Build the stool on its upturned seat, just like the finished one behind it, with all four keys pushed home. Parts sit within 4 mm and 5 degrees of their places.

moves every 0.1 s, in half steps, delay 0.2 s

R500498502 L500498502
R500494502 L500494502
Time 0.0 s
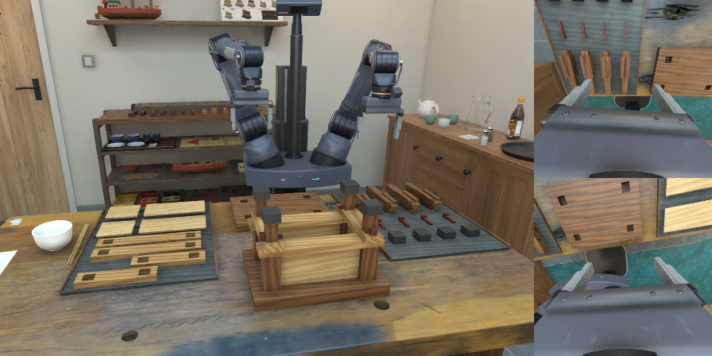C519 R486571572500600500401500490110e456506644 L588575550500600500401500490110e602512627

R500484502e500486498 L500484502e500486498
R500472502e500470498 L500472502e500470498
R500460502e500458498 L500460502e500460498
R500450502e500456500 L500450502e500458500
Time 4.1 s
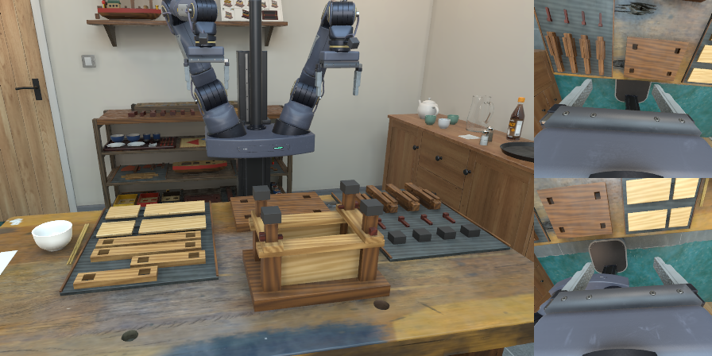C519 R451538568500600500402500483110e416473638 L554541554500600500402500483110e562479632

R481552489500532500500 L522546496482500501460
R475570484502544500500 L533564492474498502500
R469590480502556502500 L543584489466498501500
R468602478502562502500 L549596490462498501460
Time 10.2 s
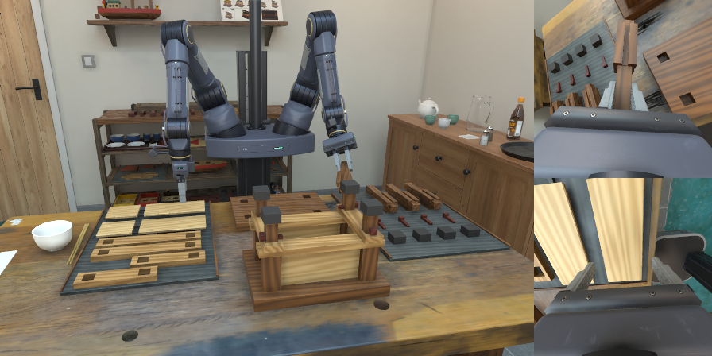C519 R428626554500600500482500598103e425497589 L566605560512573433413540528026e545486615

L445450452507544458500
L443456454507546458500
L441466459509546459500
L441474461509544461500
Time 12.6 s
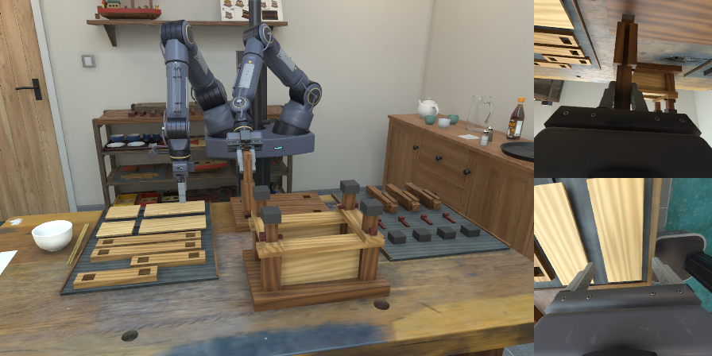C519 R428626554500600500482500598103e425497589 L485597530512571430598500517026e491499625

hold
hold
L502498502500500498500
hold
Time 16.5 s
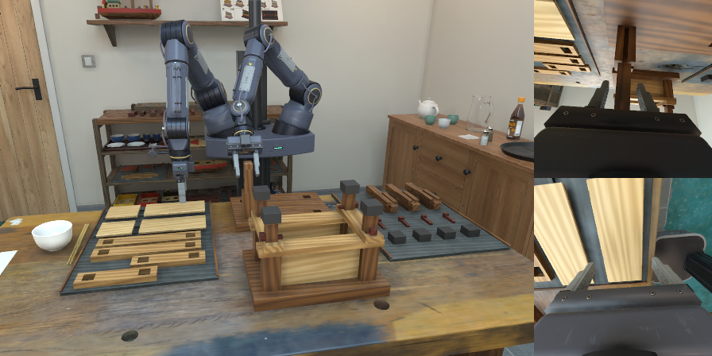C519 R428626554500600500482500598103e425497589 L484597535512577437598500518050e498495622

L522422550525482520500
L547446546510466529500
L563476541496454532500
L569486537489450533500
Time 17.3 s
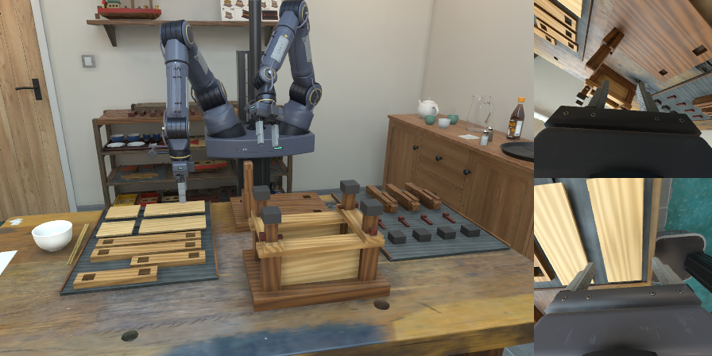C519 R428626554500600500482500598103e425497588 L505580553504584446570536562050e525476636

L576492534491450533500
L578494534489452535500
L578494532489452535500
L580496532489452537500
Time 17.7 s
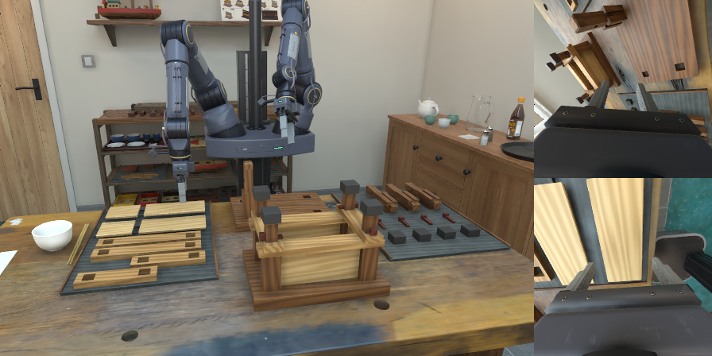C519 R428626554500600500482500598103e425497589 L521578560504581441531555577050e526472646

L578498530489452537500
L580500528489452535500
L582504528489454535500
L584510528491454537500
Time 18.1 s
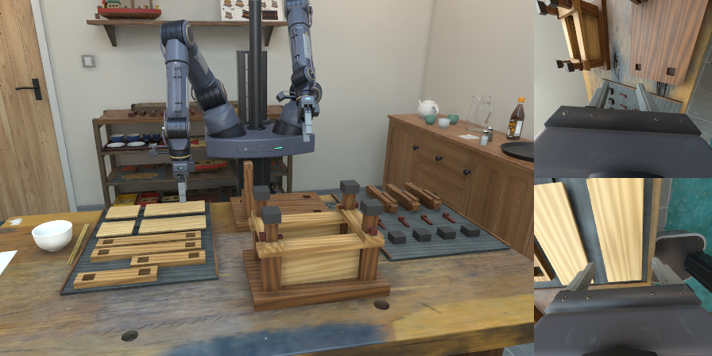C519 R428626554500600500482500598103e425497588 L538578566504576436484564575050e529470651

L584518528491454537500
L584526526491452537500
L582534526491454537500
L584542524491454539500
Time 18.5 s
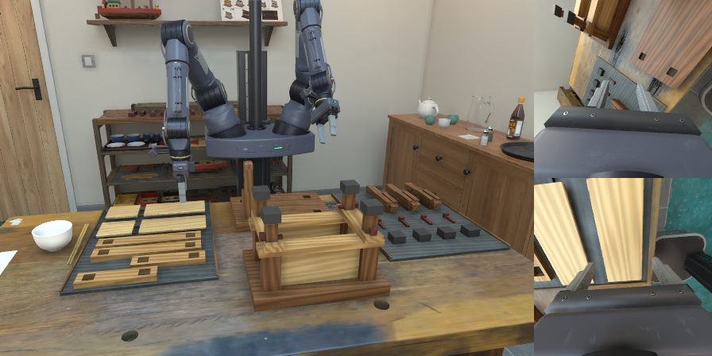C519 R428626554500600500482500598103e425497588 L556582572506573432442558558050e541470648

L586550525493454540500
L586558525493456538500
L586564525493456538500
L588568525495454540500
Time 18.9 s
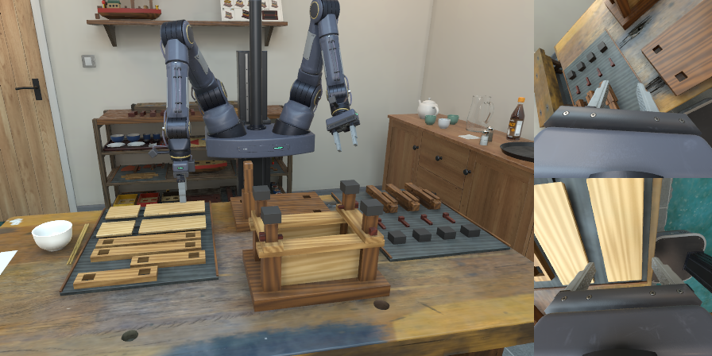C519 R428625554500600500482500598103e425497589 L574592576508571430413539529050e557476636

L586568525495454540500
L582568524493456538500
L571566521494464530500
L549564516496476522500e551566456
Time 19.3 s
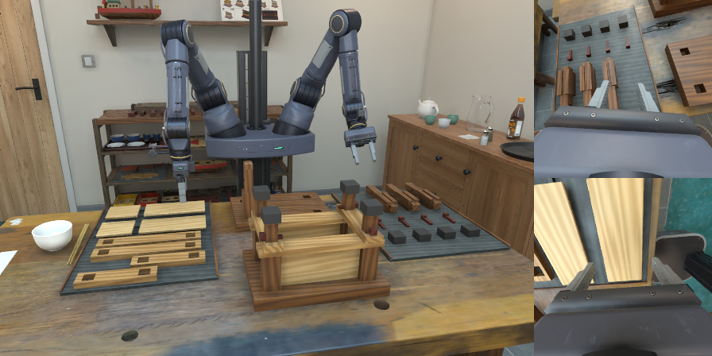C519 R428625554500600500482500598103e425497589 L593608581511570430401511496050e575489623

L529560510499486514500
L512550505500492506500
L504536504
L500518504
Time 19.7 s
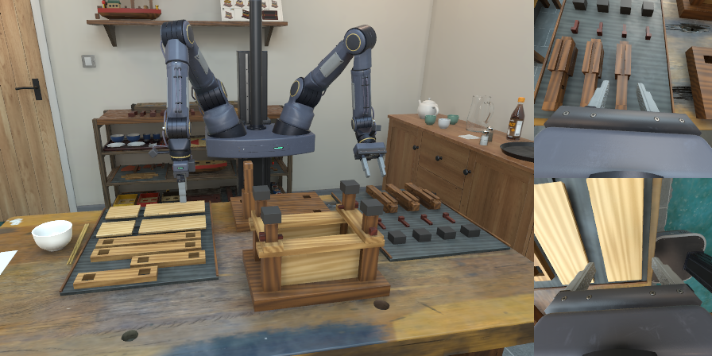C519 R428625554500600500482500598103e425497589 L600621583512570430401500483050e584502614

hold
L500498502
hold
hold
hold
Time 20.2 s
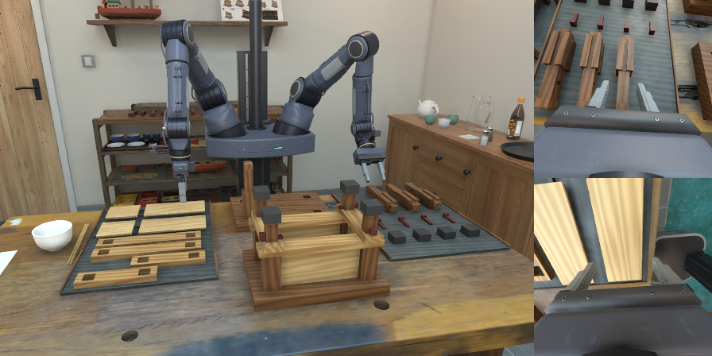C519 R428625554500600500482500598103e425497589 L600623583512570430402500483050e585505613

L498498500
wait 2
L499514492
L499528484
L499538484
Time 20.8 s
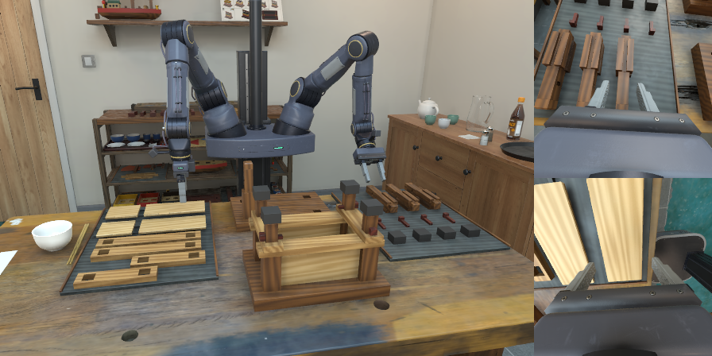C519 R428625554500600500482500598103e425497589 L600623583512570430402500483050e584505613

L501542490
L500540496
L500532500
L500518502
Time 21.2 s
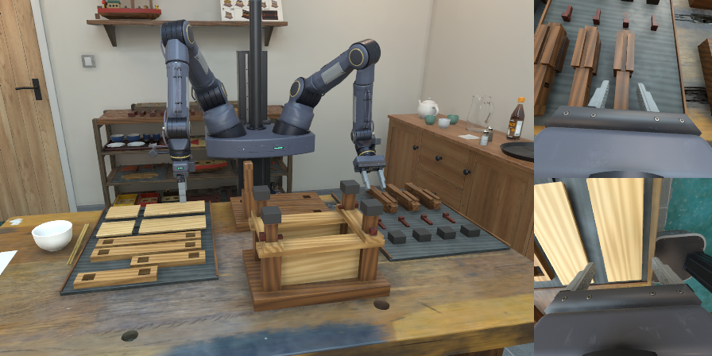C519 R428626554500600500482500598103e425497589 L600631579512571430402500483050e586513607

hold
hold
L498498502500500500460
L498498502500500500460
L500498500500500500460
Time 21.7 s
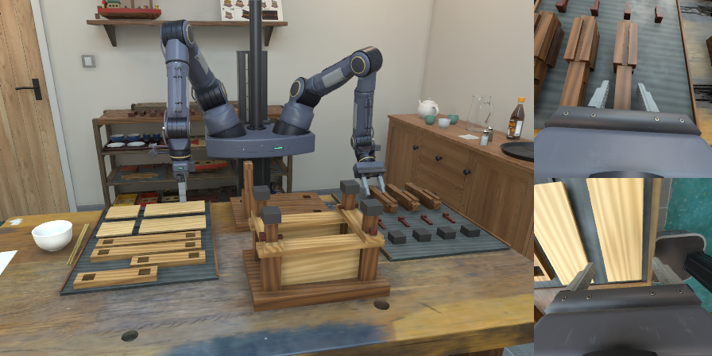C519 R428625554500600500482500598103e425497589 L600636579512570430402500483050e587518605

L500498500500500500460
L500498502500500500473
hold
hold
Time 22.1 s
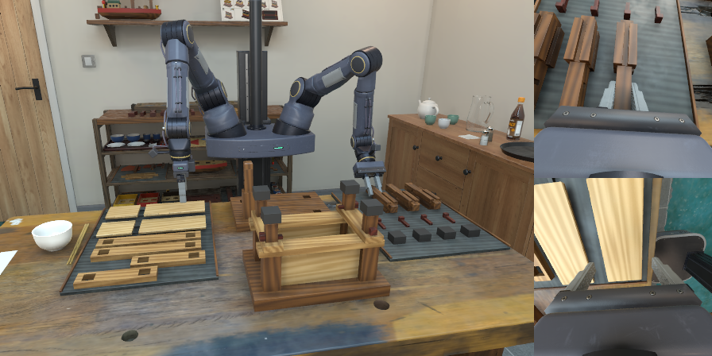C519 R428625554500600500482500598103e425497589 L600636579512571430402500483026e587518605

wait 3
L498482502
L496462502e483462511
L490438499502498502500
L480420499504494506500
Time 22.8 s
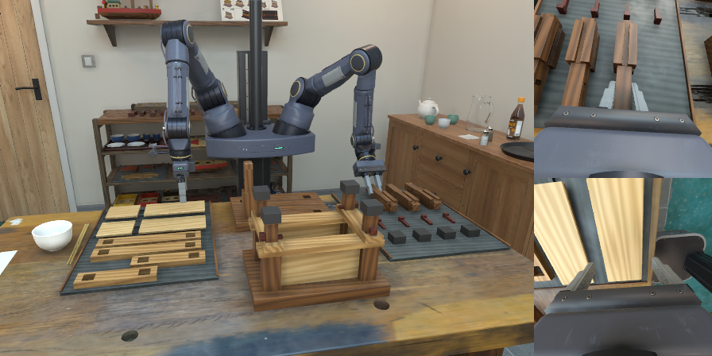C519 R428625554500600500482500598103e425497589 L600633579512571430402500483026e586516606

L458410495505488510500
L438410491509484517500
L425406488512482521500
L421406490514480521500
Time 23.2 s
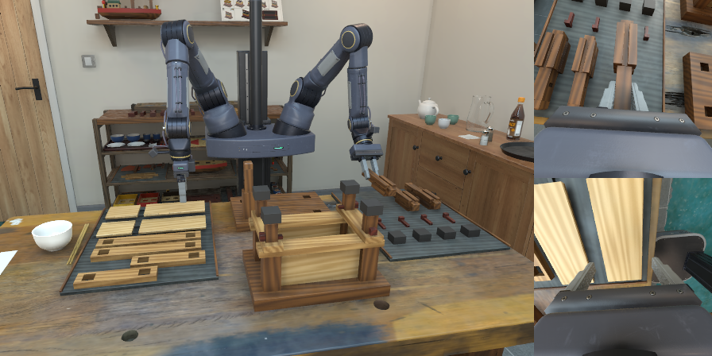C519 R428625554500600500482500598103e425497589 L592614578512576436404493474026e575492620

L417406488514480521500
L413410489514480523500
L409416489516478527500
L401426487518476529500
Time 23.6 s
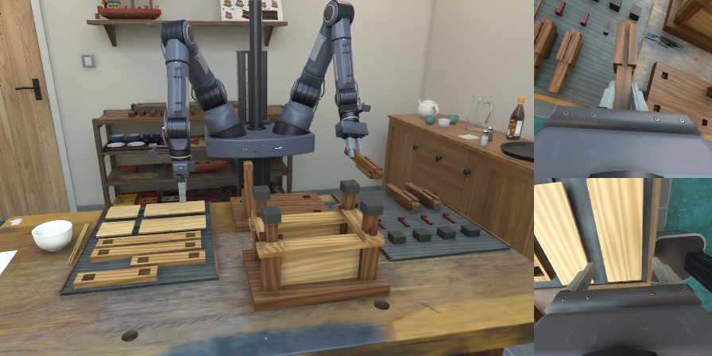C519 R428626554500600500482500598103e425497589 L574594575508584447411482458026e563475643

L393440486520472532500
L385454485523470536500e476494502
L381472487525468538500e480500478
L379486487525466540500
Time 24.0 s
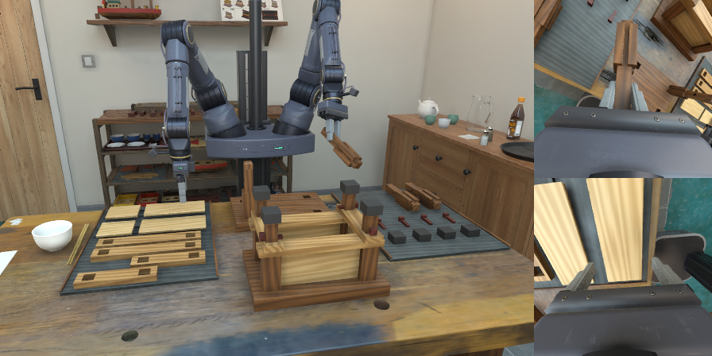C519 R428626554500600500482500598103e425497589 L550581572496592461429470436026e555471650

L377500487525466540500
L379508485525466542500
L383516485525466542500
L387522487527466542500
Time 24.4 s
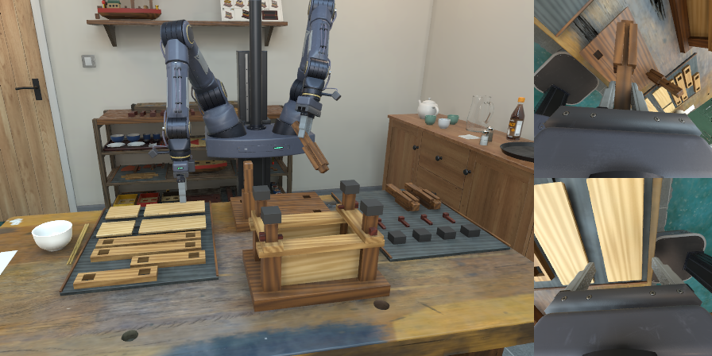C519 R428626554500600500482500598103e425497588 L523580569475594477458468415026e549473641

L391528488527466542500
L389532486527464544500
L393534486527464544500
L401534487527468540500
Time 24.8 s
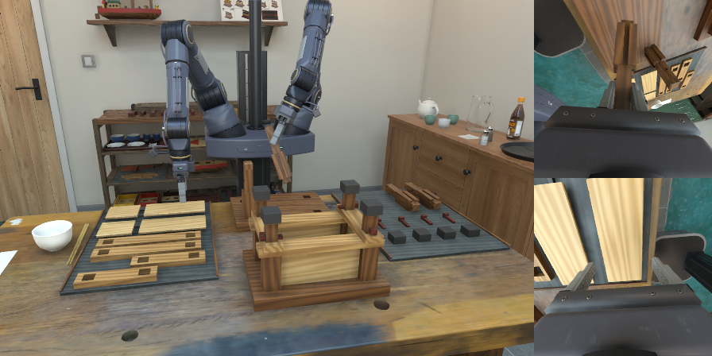C519 R428626554500600500482500598103e425497589 L498585566451586487491480402026e545479626

L419534488522472534500
L438534491516478527500
L466530495509486517500
L490526499504494506500
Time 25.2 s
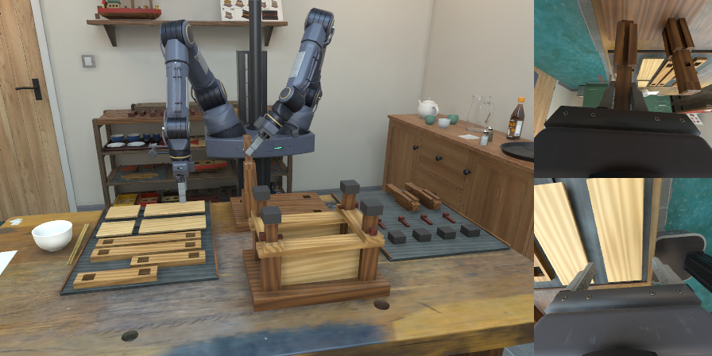C519 R428626554500600500482500598103e425497589 L480591563434574488513496401026e545486615

L500520502
L502512502
L502506500
L502504502
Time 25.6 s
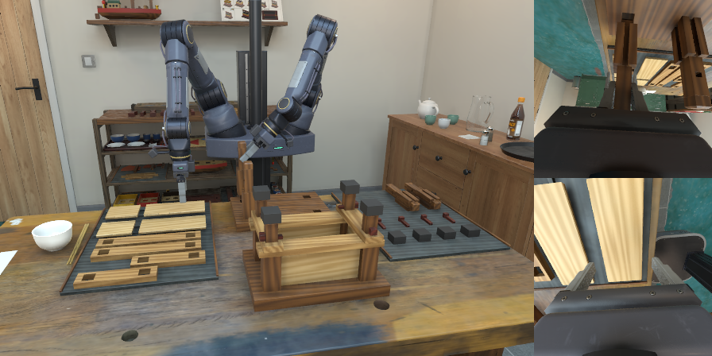C519 R428626554500600500482500598103e425497589 L477597563431571488517500402026e547493608

hold
hold
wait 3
L504498502
hold
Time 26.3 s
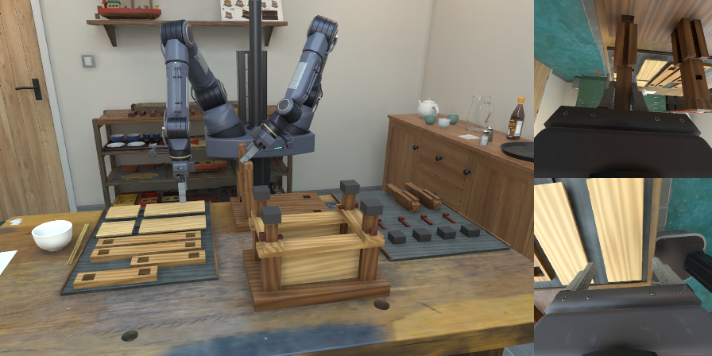C519 R428626554500600500482500598103e425497589 L477597563431571488517500402026e548493607

hold
hold
L502506504
L504512504
L504514502
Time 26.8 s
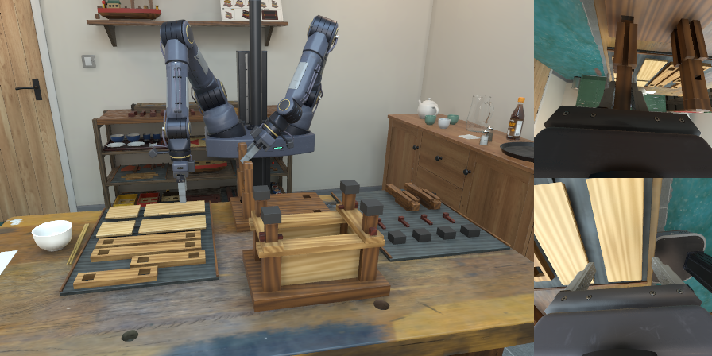C519 R428626554500600500482500598103e425497589 L477597563431571488517500402026e548493607

L502514502
L500516502
L500516502
L502514502
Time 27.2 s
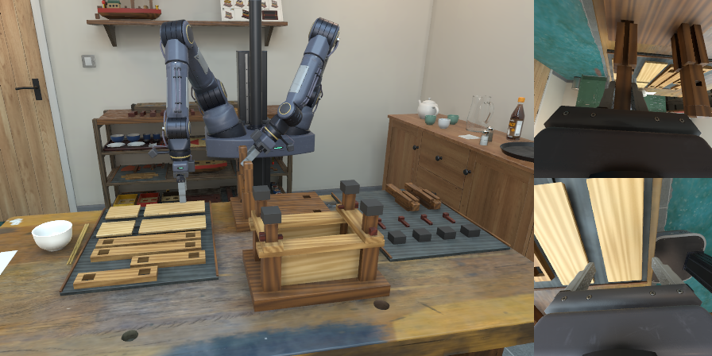C519 R428626554500600500482500598103e425497589 L478601563431571488518500402026e549495605

L502512502
hold
L502502502500498500500
hold
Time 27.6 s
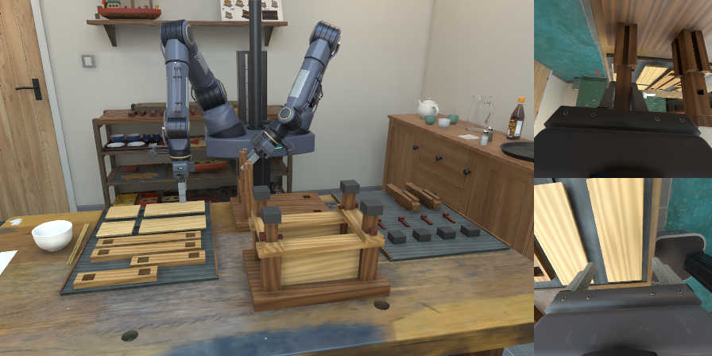C519 R428625554500600500482500598103e425496589 L478604563431571488517500402026e550498603

hold
L502498502
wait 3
L500498502500500500514
hold
hold
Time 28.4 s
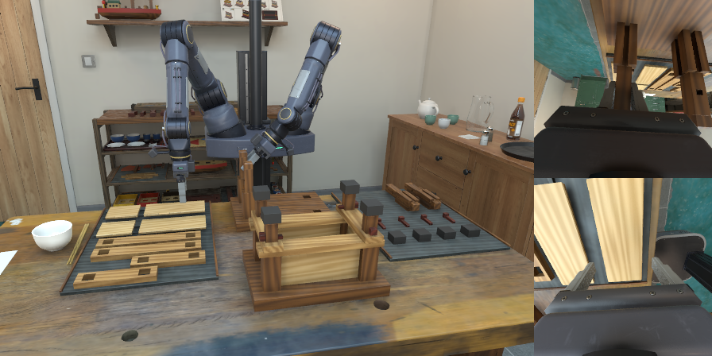C519 R428626554500600500482500598103e425497589 L478604563431571487518500402026e550498603

hold
L502498502500500500510
L510490505500500496500
L520476505501500492500
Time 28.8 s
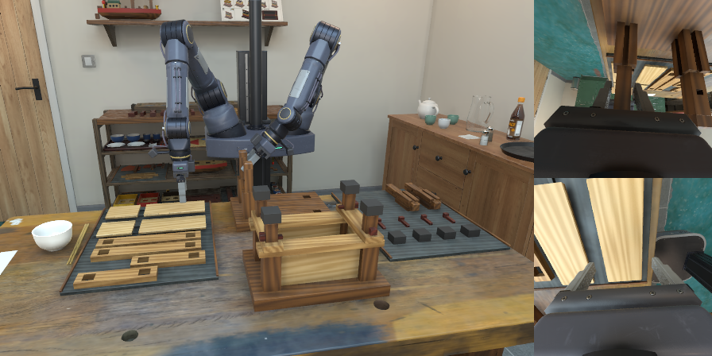C519 R428626554500600500482500598103e425497589 L478604563431571487518500402040e550498603

L533458509503500484500
L545440511504500476500
L557426514500504468500
L571426517499508462500
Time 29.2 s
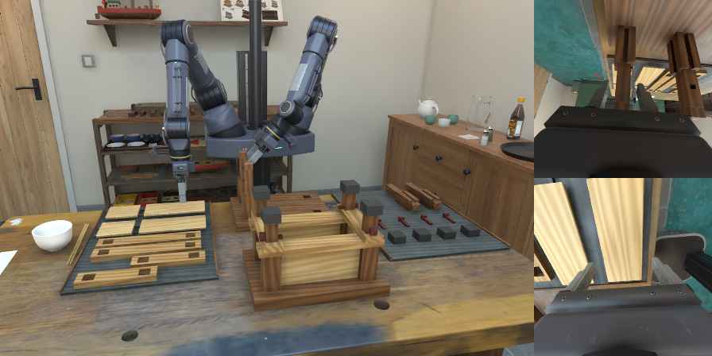C519 R428626554500600500482500598103e425497589 L483597564437577489518500402050e543487613

L593460523491516463500
L614504529480526468500
L628528532474534470500
L628532532474534472500
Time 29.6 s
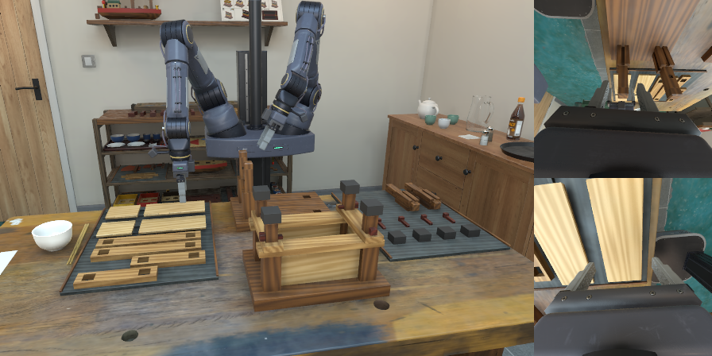C519 R428626554500600500482500598103e425497588 L500586568458590489508491401050e541477628

L626530532474534470500
L628526530474534470500
L630522528474536468500
L629518524474536466500
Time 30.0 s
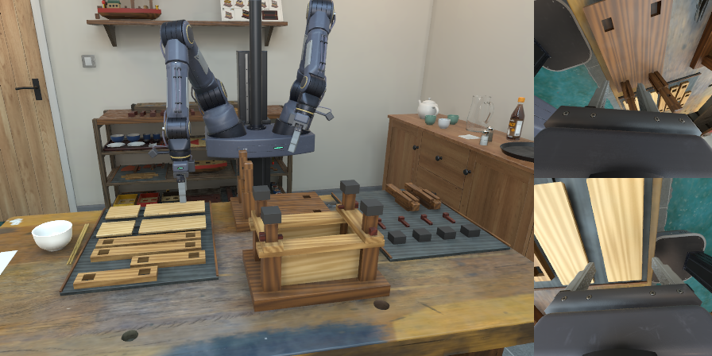C519 R428626554500600500482500598103e425497588 L528593574474594479479473406050e552475634

L629516522475536464500
L629516522477534464500
L619516521478530466500
L603516516482528471500
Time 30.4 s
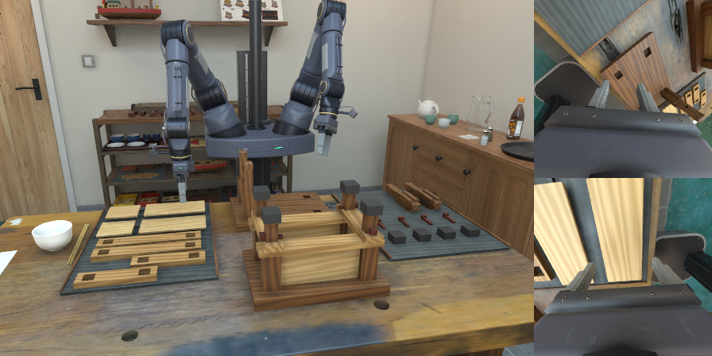C519 R428626554500600500482500598103e425497588 L552597578488594468452466419050e561475639

L595516513482526473500
L591520513484526473500
L589522515484524473500
L593524513484526473500e565534517
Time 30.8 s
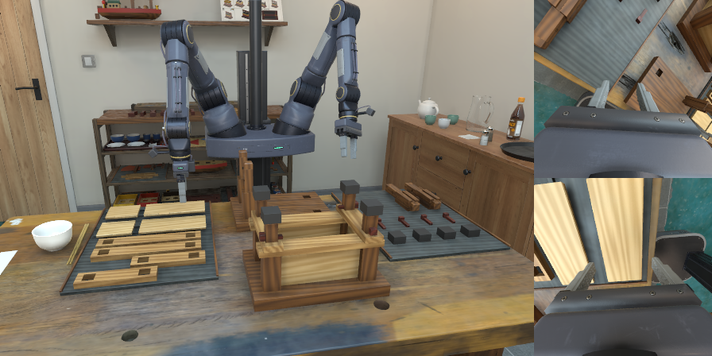C519 R428626554500600500482500598103e425497588 L578601582501589454426470440050e579480646

L605528514482530469500e569540519
L609532514482532467500e573550521
L613534517481532464500
L599534515482528469500
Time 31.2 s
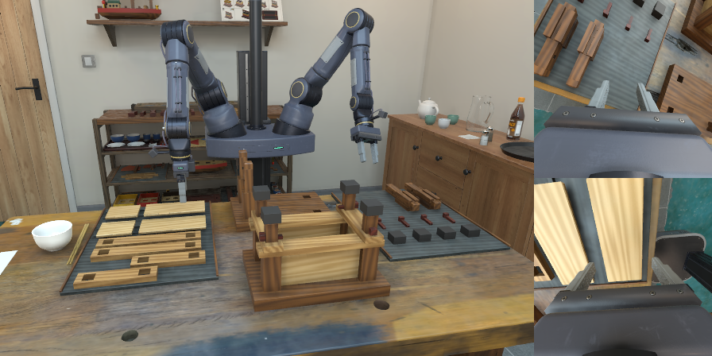C519 R428626554500600500482500598103e425497588 L596606584508582444411480458050e590486649

L573544514488520477500
L546552507493514485500
L522548504497506492500
L508536503498502496500
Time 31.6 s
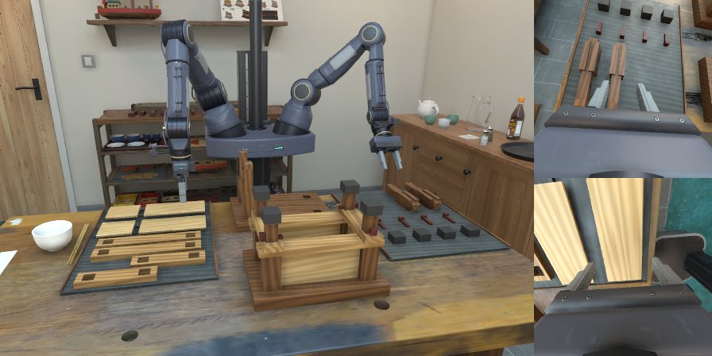C519 R428625554500600500482500598103e425497589 L617615586512572432402497479050e604498652

L500520502
hold
hold
hold
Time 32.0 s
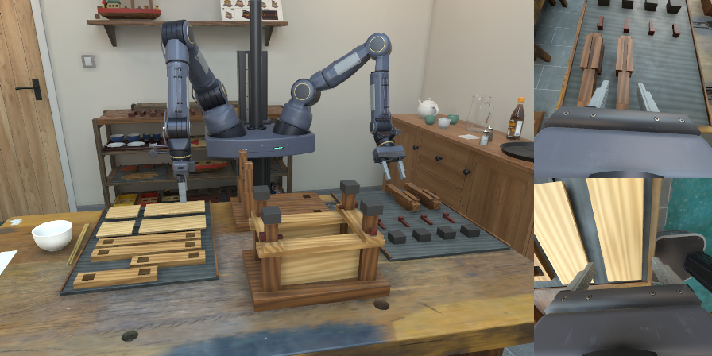C519 R428625554500600500482500598103e425497589 L620623587512571430401500483050e609506649

hold
hold
L496498502
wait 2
L500500500
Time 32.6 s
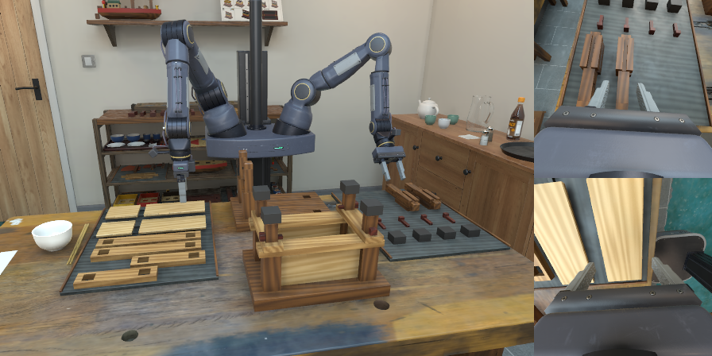C519 R428625554500600500482500598103e425497589 L619623587512571430402500483050e609506649

L501512490
L499526482
L499536484
L501540490
